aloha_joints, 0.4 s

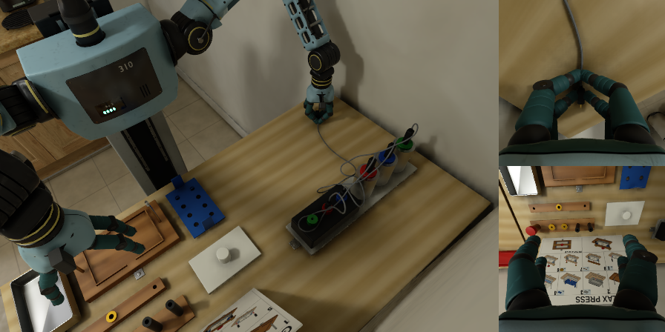R joints 129 26 -116 66 -56 98 125, 538 -184 316, 0 0 -100, 0 100 0, 112, tips 19 -66 131, 19 66 131, -19 66 131, -19 -66 131. L joints 4 120 -46 112 114 -42 47, 312 510 16, 5 -3 -100, -63 -77 -1, 0, tips 19 3 129, 19 -6 130, -19 -12 131, -19 9 130. Torso joints 697. Base. Camera 834 -44 776, -53 27 -81, 56 82 -9
[0.076, 2.102, -0.809, 1.948, 1.996, -0.726, 0.820, 0.00, 0.019, 0.003, 0.129, 0.019, -0.006, 0.130, -0.019, -0.012, 0.131, -0.019, 0.009, 0.130, 2.252, 0.461, -2.020, 1.159, -0.979, 1.718, 2.174, 1.00, 0.019, -0.066, 0.131, 0.019, 0.066, 0.131, -0.019, 0.066, 0.131, -0.019, -0.066, 0.131, 0.697, 0.000, 0.000, 0.000]

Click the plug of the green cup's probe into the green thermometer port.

[0.125, 2.175, -0.764, 1.985, 2.078, -0.795, 0.809, 0.00, 0.019, -0.032, 0.097, 0.019, 0.041, 0.072, -0.019, 0.040, 0.071, -0.019, -0.040, 0.072, 2.253, 0.464, -2.021, 1.162, -0.980, 1.717, 2.174, 1.00, 0.019, -0.066, 0.131, 0.019, 0.066, 0.131, -0.019, 0.066, 0.131, -0.019, -0.066, 0.131, 0.697, 0.000, 0.000, 0.000]
